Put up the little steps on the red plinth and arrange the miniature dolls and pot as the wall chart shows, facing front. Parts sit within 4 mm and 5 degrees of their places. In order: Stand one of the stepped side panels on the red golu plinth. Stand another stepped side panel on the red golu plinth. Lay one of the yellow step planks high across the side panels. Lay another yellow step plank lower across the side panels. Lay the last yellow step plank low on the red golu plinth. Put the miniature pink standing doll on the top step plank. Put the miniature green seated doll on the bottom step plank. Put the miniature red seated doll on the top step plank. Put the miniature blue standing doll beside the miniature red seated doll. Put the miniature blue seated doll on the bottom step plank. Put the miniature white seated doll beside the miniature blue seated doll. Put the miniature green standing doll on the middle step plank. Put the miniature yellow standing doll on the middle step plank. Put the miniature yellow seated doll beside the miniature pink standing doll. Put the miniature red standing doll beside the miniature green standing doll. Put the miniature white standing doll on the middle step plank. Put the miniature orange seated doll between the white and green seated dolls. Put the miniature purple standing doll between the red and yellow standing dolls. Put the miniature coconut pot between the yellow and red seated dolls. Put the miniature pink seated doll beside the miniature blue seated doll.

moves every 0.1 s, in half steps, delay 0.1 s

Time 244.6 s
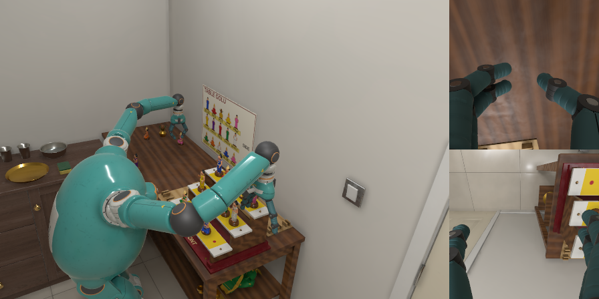C526 R539673485500600500440500580126t500425645i512575646m488574646e484648445 L436724739500600500595500532030t500524646i512477647m488477646e387665683

B501536516
B501537517
B502538517
B502539516
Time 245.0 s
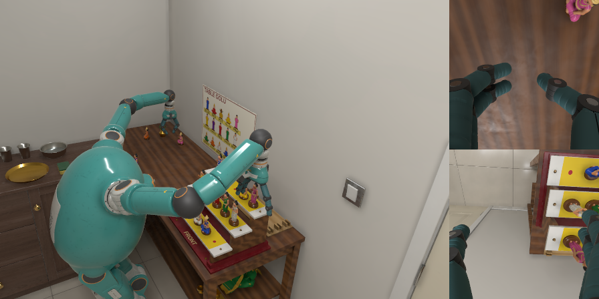C526 R536673504500600500437500577126t500425645i512575646m488574646e484648460 L422724754500600500593500536030t500524646i512477647m488477646e377665694

B501539516
B501538516
B501537516
B501535516
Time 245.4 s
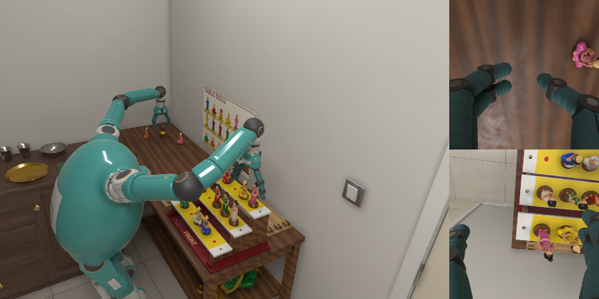C526 R531672530500600500433500574126t500425645i512575646m488574646e481648485 L403725773500600500591500542030t500524646i512477647m488477646e360665712

B501534515
B502532514
R500500500 B501530513
B501527512
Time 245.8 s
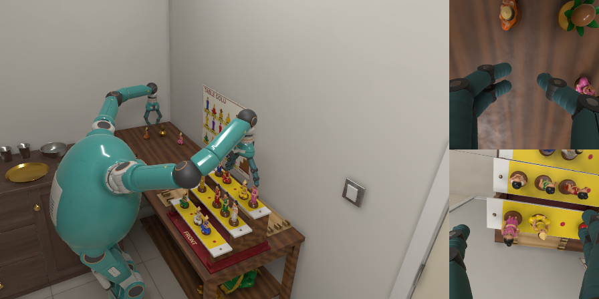C526 R527672549500600500429500571126t500425645i512575646m488574646e478648502 L389725786500600500589500545030t500524646i512477647m488477646e348665723

B501524510
B501521509
B501518508
B501514506
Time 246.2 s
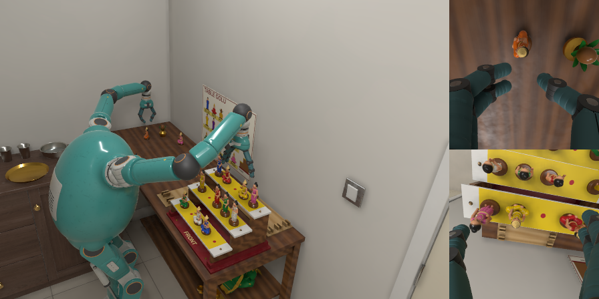C526 R523672561500600500428500569126t500425645i512575646m488574646e477648511 L379725794500600500588500548030t500524646i512477647m488477646e341665729

B500511505
B500507503
hold
hold
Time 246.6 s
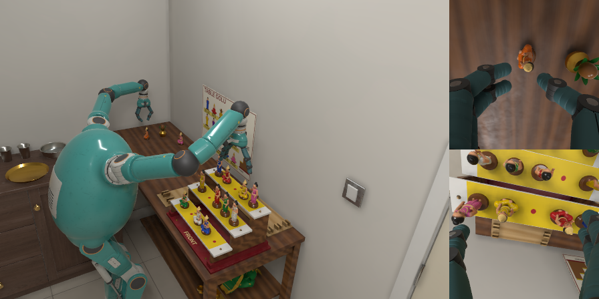C526 R521672566500600500427500568126t500425645i512575646m488574646e475648517 L374725798500600500587500549030t500524646i512477647m488477646e337665733

hold
hold
hold
L504516499t500501500i500499500m500499501
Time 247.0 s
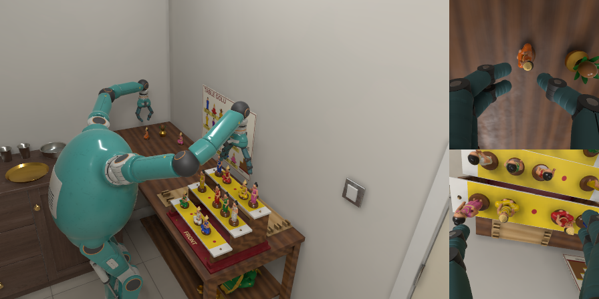C526 R522673566500600500427500568126t500425645i512575646m488574646e475648517 L375725798500600500587500549030t500524646i512477647m488477646e337665733

L509532496
L514550493m500499500
L516564493
L511570496
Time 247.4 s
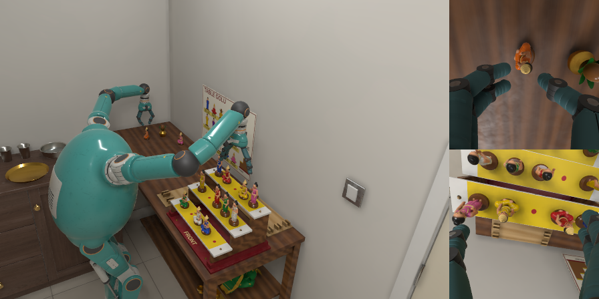C526 R522673566500600500427500568126t500425645i512575646m488574646e475648517 L377733796500600500587500549031t500525646i512476647m488476647e337667734

L504564499
L500550500
L500538500
L500520500
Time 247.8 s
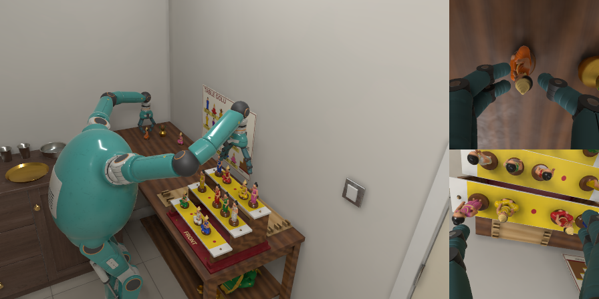C526 R522672566500600500427500568126t500425645i512575646m488574646e475648517 L378746796500600500587500549032t500525646i512476647m488476646e338673735

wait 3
L500500500
Lt500495500i500505500m500504500
hold
Lt500495500i500505500m500504500
